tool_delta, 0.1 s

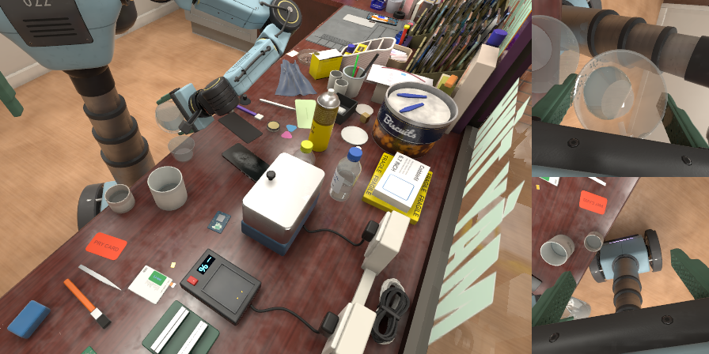R -439 313 365, 0 100 0, -97 0 -23, 110. L -239 560 662, -73 60 32, -50 -79 34, 90. Camera 677, 4 78 63, 100 -5 0

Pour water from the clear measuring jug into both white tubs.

R500500500 L500500500500500500490
